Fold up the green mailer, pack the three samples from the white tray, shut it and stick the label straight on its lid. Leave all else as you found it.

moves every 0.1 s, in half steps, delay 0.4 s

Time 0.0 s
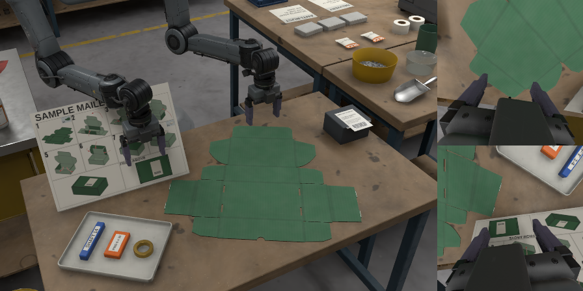C538 R440718515500600500410500456094e369672572 L531725573500600500410500456094e463676630

hold
R501498498
R507494489495496497500
R515486475486490496500
R523474460477484494500
R534462446471478492500
R546452438466470491500
R553442434459464489500
R560434434455456488500
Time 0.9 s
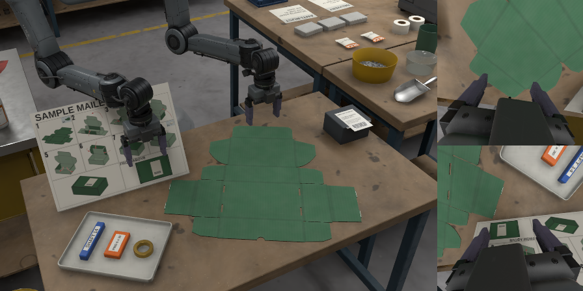C538 R441716513502600495412499453094e369672570 L531725573500600500410500456094e463676630

R562428442453450491500e479468421
R562428450454444493500e474460412
R557434460455438495500e467452410
R544446474456436500500e461442411
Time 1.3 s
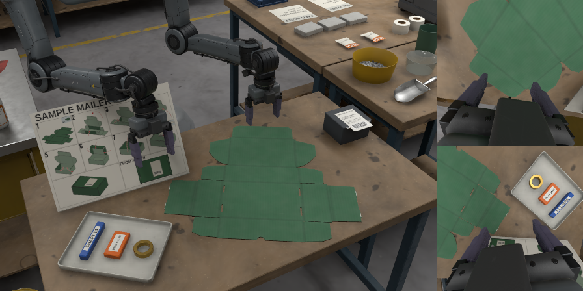C538 R453704497514593467426487434094e365668554 L531725573500600500410500456094e463676630

R527464486461434508500e457432413
R503484491469432515500e452424416
R475504493475434522500e447416422
R443522490483438528500e442410430
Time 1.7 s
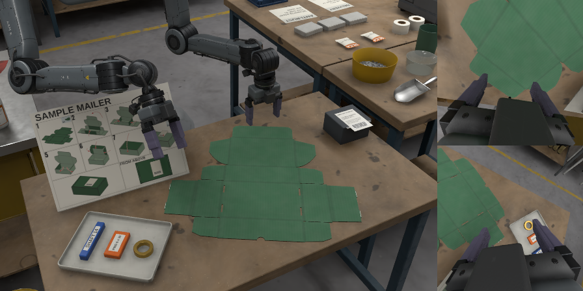C538 R464690488534579448455466418094e360660539 L531725573500600500410500456094e463676630

R408536486492444536500e436406440
R377542480501454539500e435402450
R349542478509462543500e433406464
R327538479515472544500e430408475
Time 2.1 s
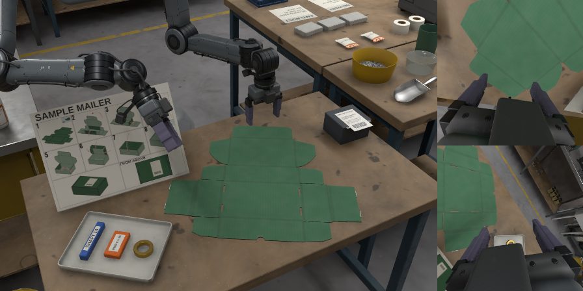C538 R464687485553571453509441420094e346639517 L531725573500600500410500456094e463676630

R316528484521482542500e431412485
R311516489524490539500e430418496
R315506501527496536500e437428504
R325498515531502533500e439440512
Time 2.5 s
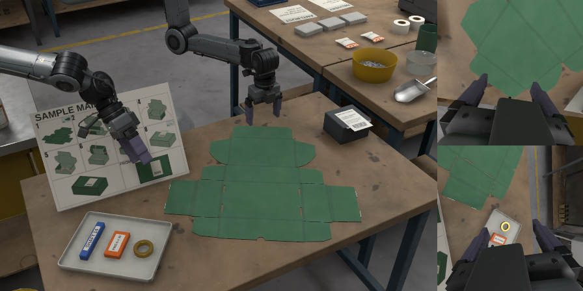C538 R435696481541586471551451429094e331618508 L531725573500600500410500456094e463676630

R344490522531506526500e448448513
R362486528530508522500e455456516
R383484533526510517500e456470519
R405486532522510512500e463476515
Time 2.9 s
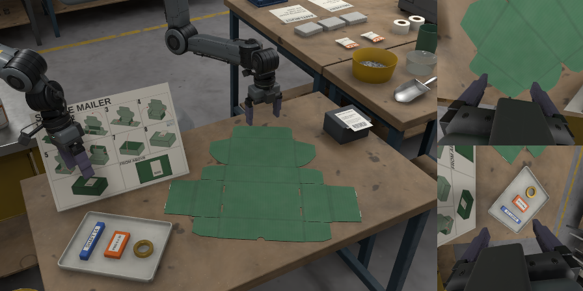C538 R394698480517598490565481427094e316602510 L531725573500600500410500456094e463676630

R428488530517510509500e472480512
R451488523515508508500e482486510 Le500498500
R469494515510504505500e491494505
R486498508505502503500e496498501
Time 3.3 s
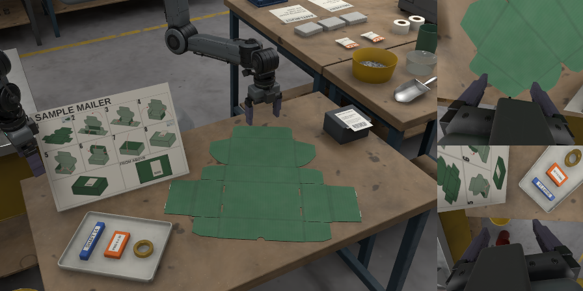C538 R366695487503599510561506421094e305594514 L531725573500600500410500456094e463676630

hold
hold
hold
hold
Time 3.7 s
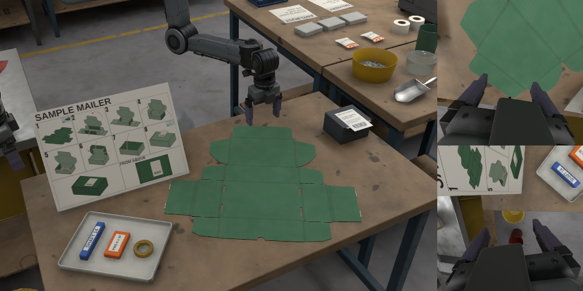C538 R356693492500598519557516419094e302592516 L531725573500600500410500456094e463676630

B500501502
B500502510
R500500500 B500504520
B500507531
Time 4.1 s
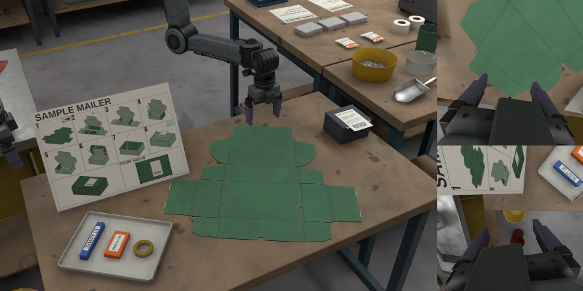C538 R356693492499598520557517419094e303592515 L531725573500600500410500456094e463676630

B500509541
B501511549
B501513557
B502514564
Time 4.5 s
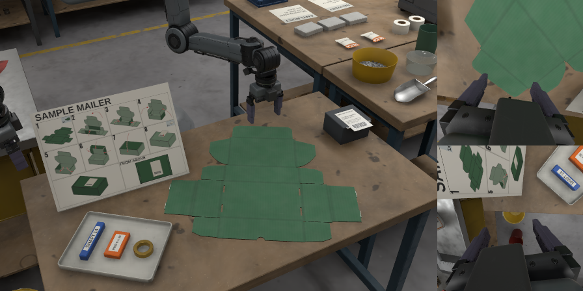C538 R362693490498598520560517422094e311592511 L534725579500600500412500453094e464676635

B503516570
B504517573
B505517576
B506517577
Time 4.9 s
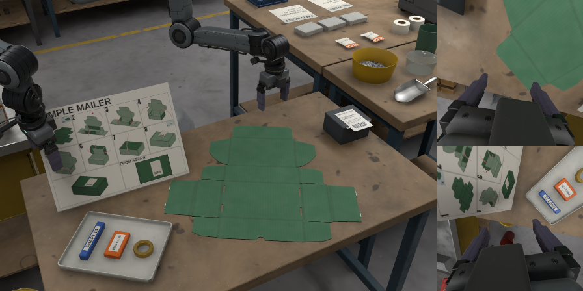C538 R389693488495598519572517432094e337592500 L544725604500600500421500439094e466676648

B506517577
B506517576
B506516572
B505514567
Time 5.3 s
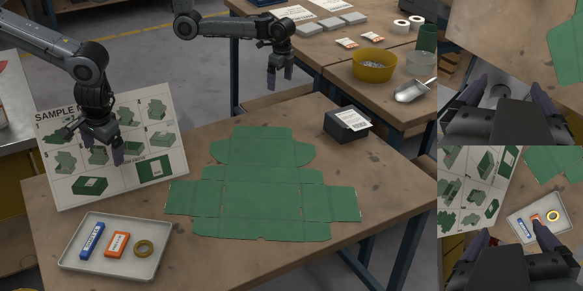C538 R423693491491598518584517448094e365592492 L552725636500600500435500424094e467676661

B505513561
B504512554
B504510546
B503508537
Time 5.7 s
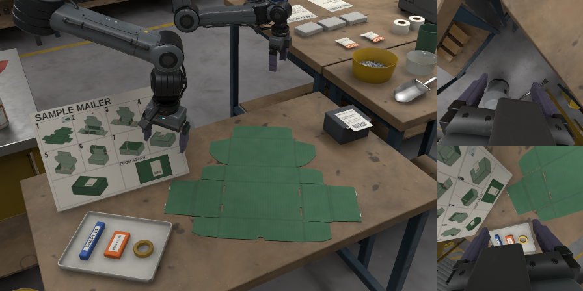C538 R466693504487598515594517472094e414592490 L553725677500600500456500410094e464676681

B502506527
B502504517
hold
hold
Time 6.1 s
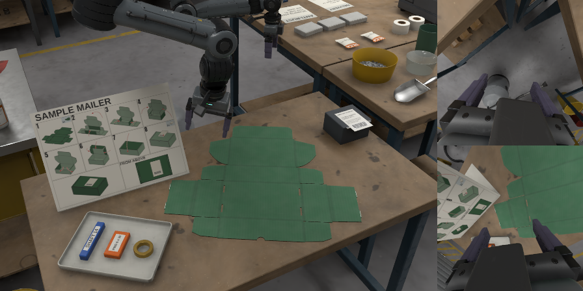C538 R490693517485598513598517487094e439592495 L548725702500600500471500404094e460676691

hold
hold
hold
hold
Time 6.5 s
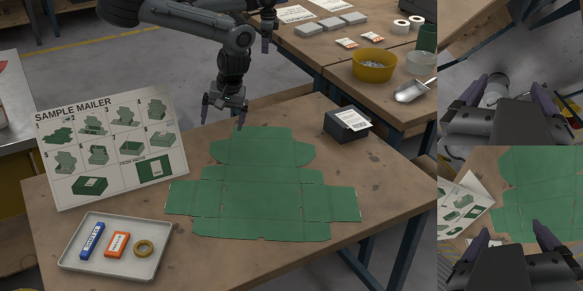C538 R496693521484598512598517491094e444592496 L547725708500600500475500403094e459676693

hold
hold
L503500497
L511498486499500496500
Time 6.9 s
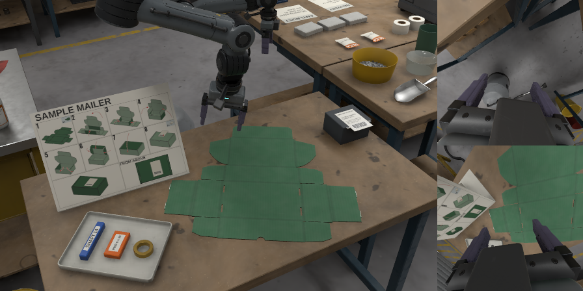C538 R496693521484598512598517491094e443592496 L546725708500600500475500403094e459676693

L522496475498502494500
L532494461498504492500
L542490446497504488500
L550486431494506485500
L556484416492506481500
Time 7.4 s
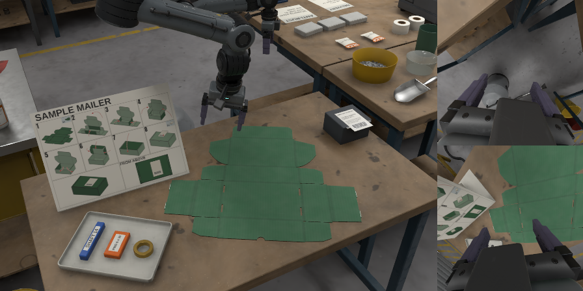C538 R496693521484598512598517491094e443592496 L549725705502600499475500403094e460676693

L561478403492506479500
L563472389489508478500
L563468375489510476500
L559462361486510475500
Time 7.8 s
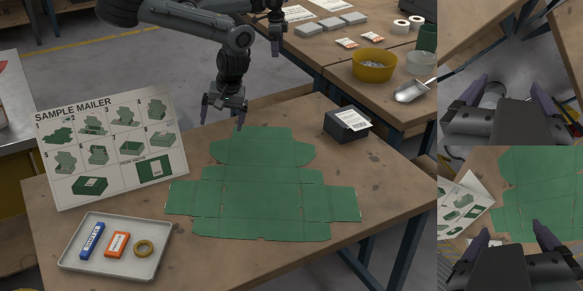C538 R496693521484598512598517491094e443592496 L560722690513599495471499404094e464675691

L554458350484512474500
L546452340484514474500e533488484
L534450333482514474500e535486485
L521446327479516473500e533486484
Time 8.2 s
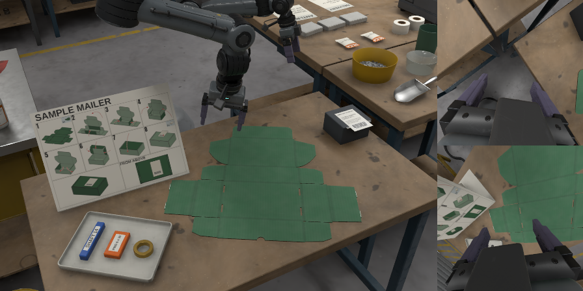C538 R496693521484598512598517491094e443592496 L572716666527595487465497406094e468674689

L503446322477518473500e530486483
L489448322476518476500e532484480
L473452324477520478500e532482480
L457454329477524478500e532482482
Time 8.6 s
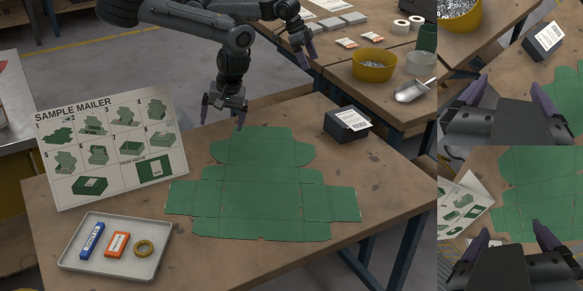C538 R496693521484598512598517491094e444592496 L581704625545584469453493412094e478670684

L448440332480534475500e542476481
L441410330487550464500e560460478
L433392336495562456500e572446476
L420402357501566454500e574436476
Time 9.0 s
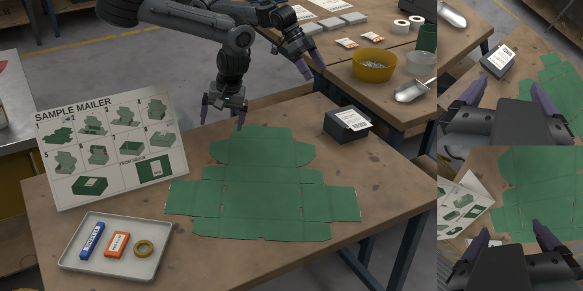C538 R496693521484598512598517491094e444592496 L576695591551571451441488420094e483667681

L409428385506566457500e571432479
L407456411513564459500e568428482
L412480436516560462500e562426484
L422500463521556467500e554424486
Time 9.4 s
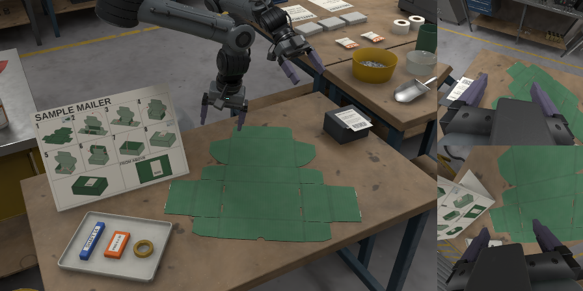C538 R496693521484598512598517491094e443592496 L560673552542551425411509455094e500655675

L438518487524552470500e550422487
L456532507527548473500e545422489
L476540524530542474500e537424491
L492542538531536478500e531426493
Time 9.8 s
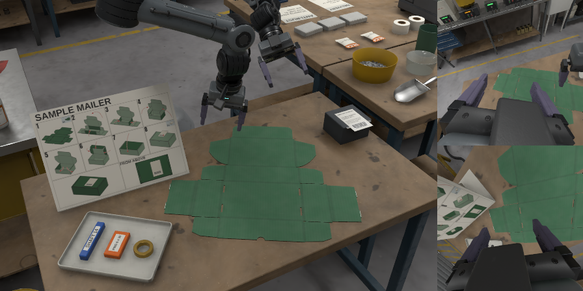C538 R496693521484598512598517491094e443592496 L542667538523550416407536495094e510643671

L509542550532530480500e526430496
L523538558530524483500e522434496
L531530562531518485500e518436497
L537524562530514487500e513442496
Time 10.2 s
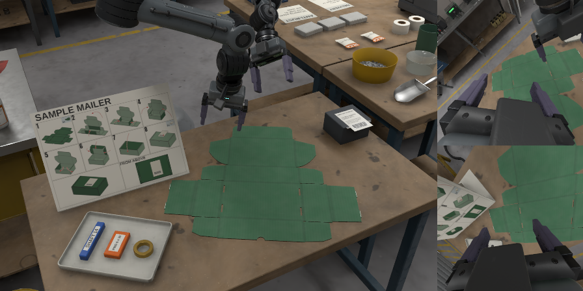C538 R496693521484598512598517491094e443592496 L534675540507564423421551535094e520626669

L539518559526512490500e509452495
L538512558522508491500e508452500
L536508550519506492500e506460498
L532506543517504493500e503470497
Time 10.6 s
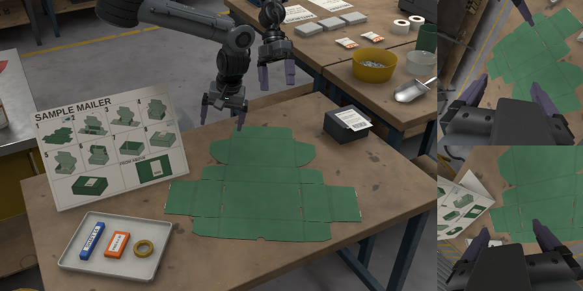C538 R496693521484598512598517491094e443592496 L540682553505579439436549559094e525612668

L524502532513502496500e501478498
L518500524510502497500e501486498
L510498514e502492499
Le501496502
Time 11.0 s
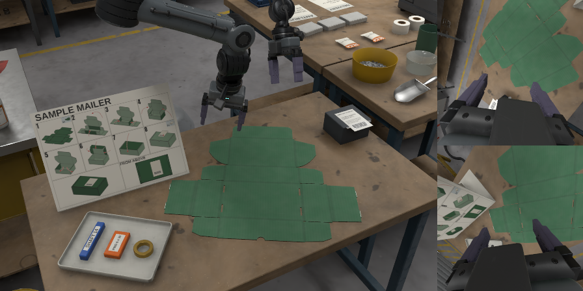C538 R496693521484598512598517491094e444592496 L549685566508588453443543570094e527600668

hold
hold
hold
hold
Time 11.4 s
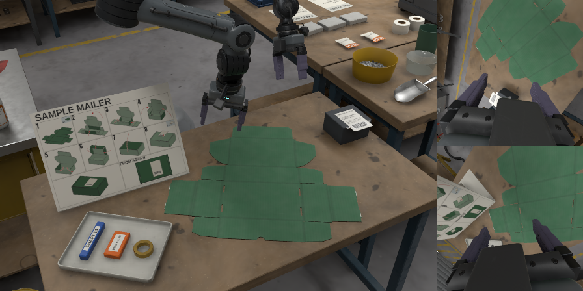C538 R496693521484598512598517491094e443592496 L552685570509590457444540573094e527598668

R500502500 L500504500
R500510500e500510500 L500512500e499508498
R500524500e500524500 L500522500e500520500
R500534500e500536500 L500534500e500536500
R498542501e500538500 L500544500e499542498
R500548500e502540501 L500548500e499544498
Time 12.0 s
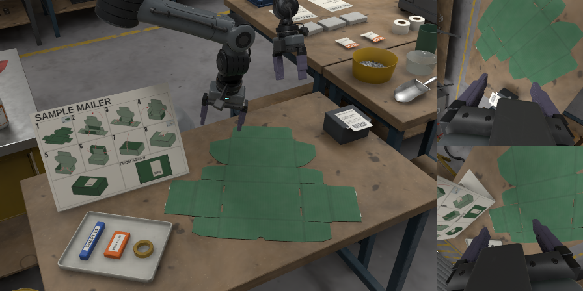C538 R496694521484598512598517491094e443592496 L552686570509590457444540573094e527598668

R500544500e502542499 L498544501e500542500
R500538500e498538499 L501538502e500538500
R500536500e500536500 L502534499e500536500
R500534500e500536500 L500534500e501534498
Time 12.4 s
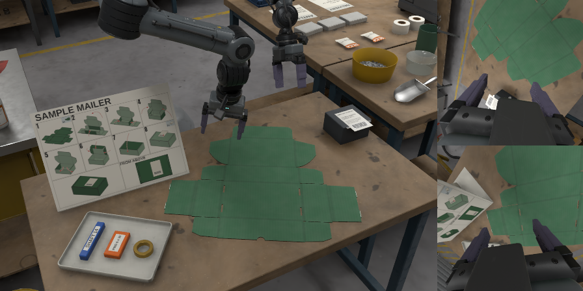C538 R496704521484598512598517491094e444602496 L551696569509590457444540573094e527608667

R500536500e500536500 L500538500e500536500
R500536500e500538500 L500538500e500538500
R500536500e500536500 L498536501e500536500
R500534500e500532500 L500532500e500534500
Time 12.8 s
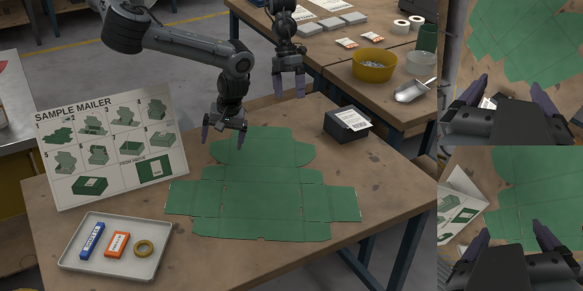C538 R496712521484598512598517491094e444610496 L552704570509590457444540573094e527616667

R500530500e500532500 L500530500e501532502
R500534500e500534500 L500534500e500534500
R500534500e500534500 L502534499e500534500
R500536500e500538500 L500538500e500538500
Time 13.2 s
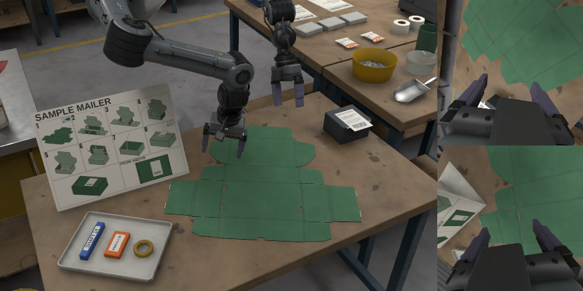C538 R496720521484598512598517491094e444618496 L551712570509590457444540573094e527624668

R500536500e500536500 L500534500e500536500
R500534500e500532500 L500532500e500532500
R500536500e500536500 L500536500e500534500
R500534500e500536500 L500536500e500536500
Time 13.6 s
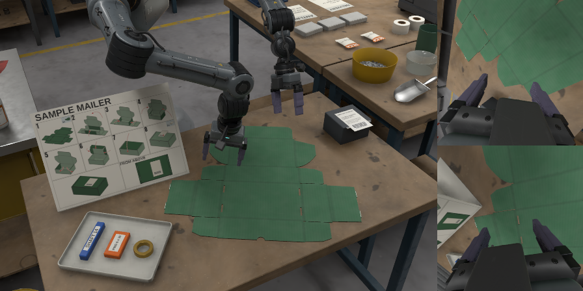C538 R496728521484598512598517491094e444626496 L552720570509590457444541573094e527632668

R500528500e498530499 L500528500e500530500
R500516500e498524499 L500516500e502522501
hold
hold
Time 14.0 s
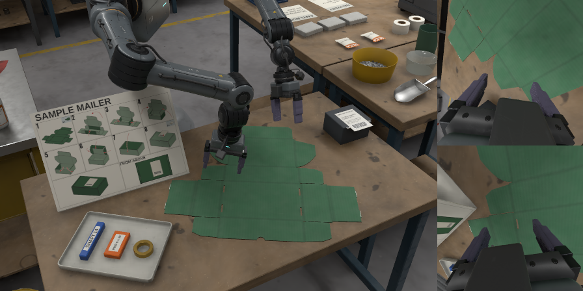C538 R496735521484598512598517491094e444632496 L551727570509590457444540573094e527638667

hold
hold
hold
R489502512498500494460 L487512498503498495460
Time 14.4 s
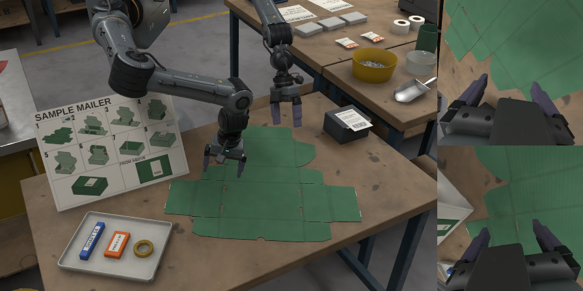C538 R496737521484598512598517491094e443637496 L551729570509590457444540573094e527642668

R477504521494500487460 L474524495507496489460
R467506529491500484460 L463530494509496489460
R464506534490500482500 L461530495509496487460
R465506536490500482460 L468532497507496488460
R464506534492500481468 L472532496505496490460
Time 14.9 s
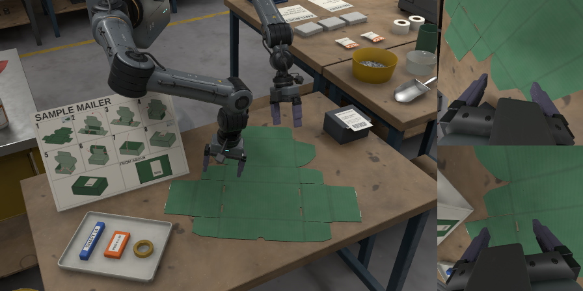C538 R495738523487599511599514491094e439637495 L550731569512590458445541573094e527643666

R467514531493500483500 L480534497506496492460
R474520524494500487500 L487534498505498494467
R486528515496500493500 L496534499
R495534506499500496500 L498532501
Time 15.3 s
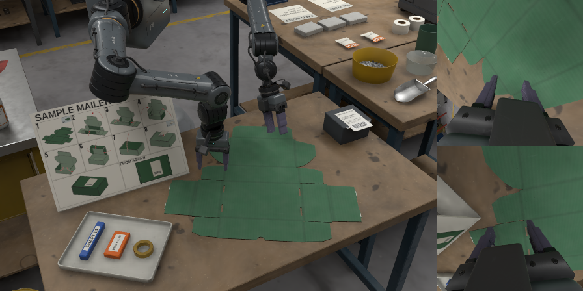C538 R488739529499600504600501491063e431638493 L543737568520591463446541573047e525645662

R501532502 L500526500
R502526499 L500520500
R506522500 L500518500
R508518500 L500516500
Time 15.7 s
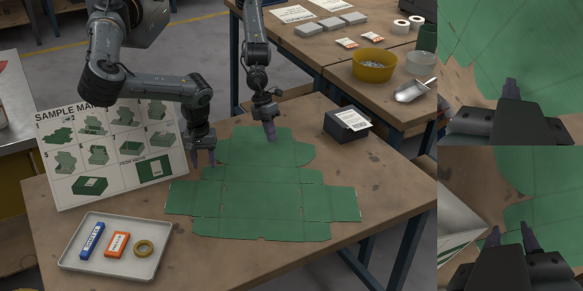C538 R482744535509600499599491491045e426641493 L539746568524591467447541574000e522651658

R514512498 L500512500
R518504499
R518502499
R518500499
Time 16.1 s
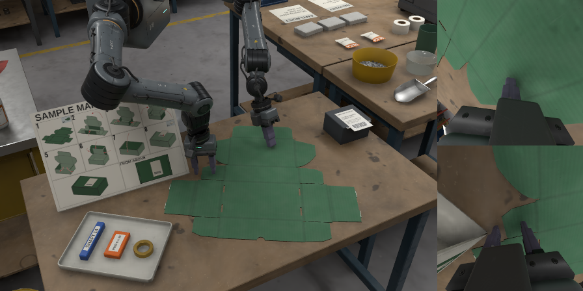C538 R483750535510600500599490491045e428643493 L539750568524591466447542574000e521653658

R506492498
R508480498
R510468499e498484501
R515464500
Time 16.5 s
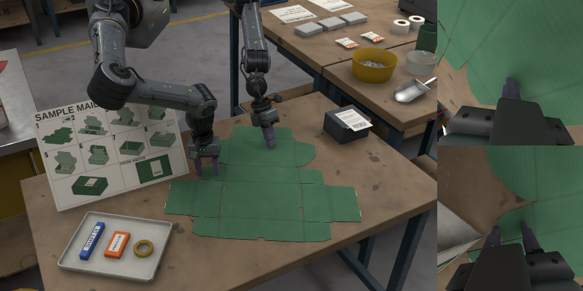C538 R485751535508600500599492491046e431643493 L539750568525591466447542574000e521653658

R519464501
R521464500
R527466500
R525474499499500498503
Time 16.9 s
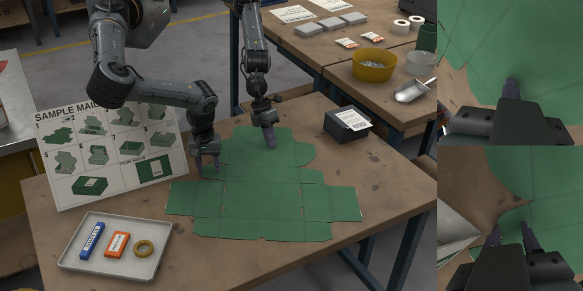C538 R486746534509600499599491491046e430640493 L540750568525591466447542573000e521653658

R499502502499500496500
R470534505501500496504
R464554505501500496500
R476554503498500494500
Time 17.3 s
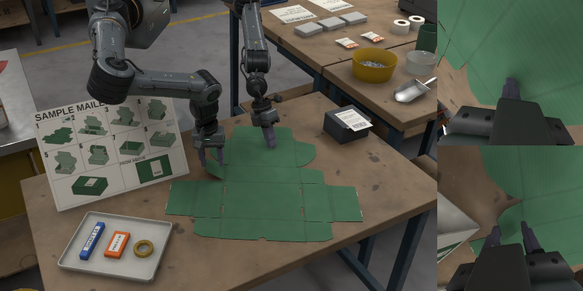C538 R490739534508600499599492491046e432638493 L540750568525591466447542573000e521653658

R500524500499500490500 L499510502
R520488498500500485492 Le498496494
R526468496499500484500
R527464498499500484476
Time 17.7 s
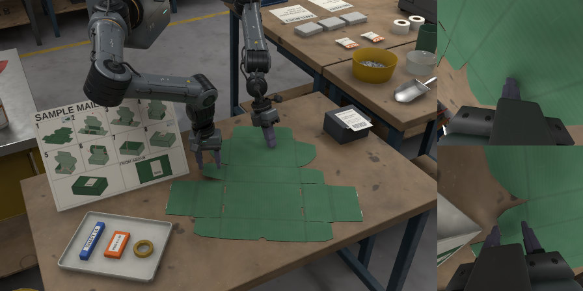C538 R485747535511599499599489491050e428642493 L540750568525591466447542573000e521653658

R533464499
R537470499499500498461
R539480499501500510500e556482506
R531490499503500524473e579484512 L494504502
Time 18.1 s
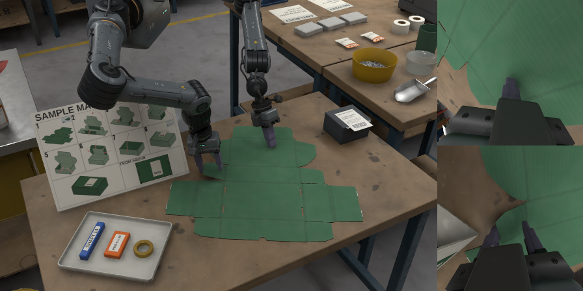C538 R488744534521598498597479492051e423641492 L540750568525591466446542573000e522652658

R524492497501502531500e587490518 L496478501
R514496498501502531500e579490520 L497444505
R506498500501502518500 L504416513
R498500501500500506500 L513408530
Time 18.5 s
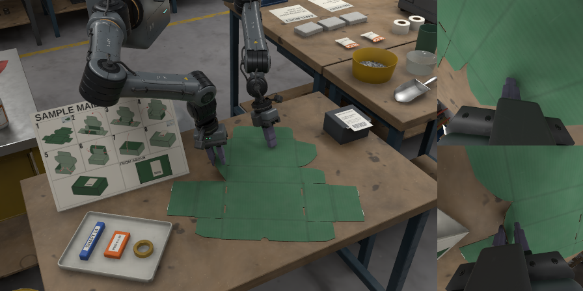C538 R496738534518598499598482492006e433638493 L540750568525591466447542573000e521652657

L519424557
R496500501 L525444578
L528458579
R500500500 L526468567
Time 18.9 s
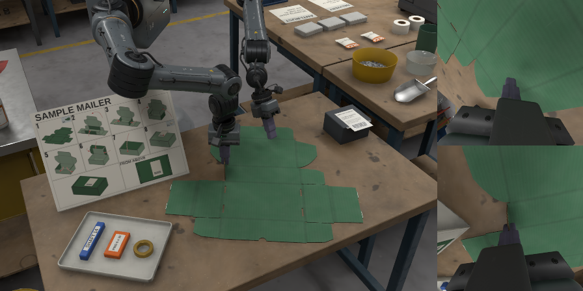C538 R499737533500600500600500491002e443637496 L541736570525591466447542574000e526642663

L513484538
L503496512
hold
hold
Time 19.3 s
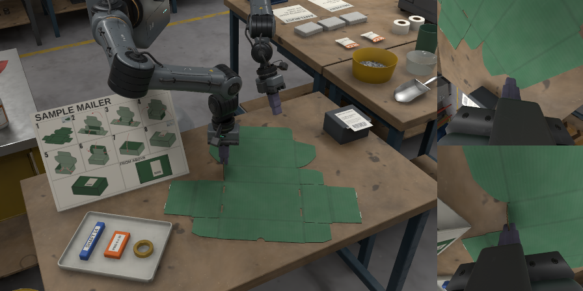C538 R498738534500600500600500491002e443637496 L545725584525591466447542574000e530636677

R514500492500508500500 L507498525506512500500
R532500480500514500500 L515498552513522502500e503474530
R552500470500522500500 L523496564515526502500
R564500462500530500500 L522496567517530501500
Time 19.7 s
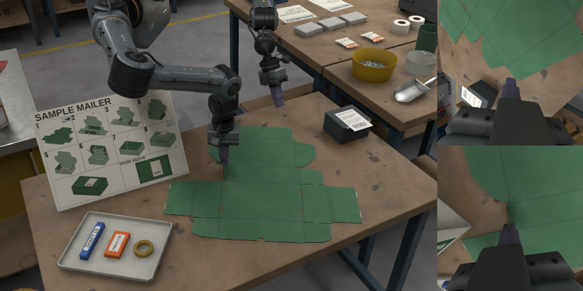C538 R498738533500600500600500491002e443637496 L547722589524591466447542574000e531634682

R566500464500534500500 L520496567518530503500
R566500470498536501500 L520496567518530503500
R564500477498536501500 L521494569518530503500
R560498484500534500500 L522494568518528503500
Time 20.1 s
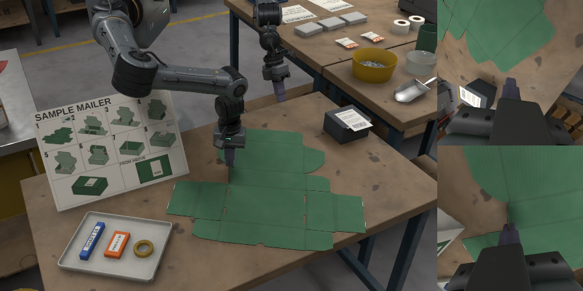C538 R504738529500600500598500481002e446637497 L550722598520594471457535583000e532630687

R554498492500536500500e545498524 L522494567517528501500
R551500497500536500500 L520496567517530501500e495472512
R550500506500536500500 L521496569518530503500
R546500513500536500500 L522494568518528503500
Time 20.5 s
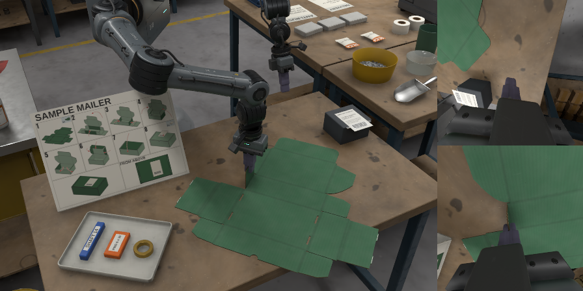C538 R521738522500600500588500452002e458639502 L555721615511598481481521596000e532624695

R541500519498536501500 L521494565515526502500
R540500523500534500500 L518496555513524502500
R538500530500534500500 L512498534509514502500
R537500533500536500500
